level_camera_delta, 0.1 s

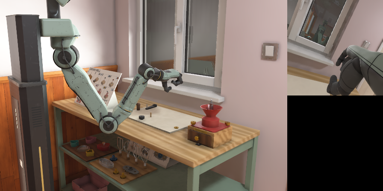R 182 342 1666, 36 81 45, 77 -54 35, 22, tips 22 28 128, 23 85 130, 8 53 90, -13 48 80. Base. Camera 573, 0 23 97, 100 0 0

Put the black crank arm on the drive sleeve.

R492508516494482498501t500500500i500499500m500500500r500500500
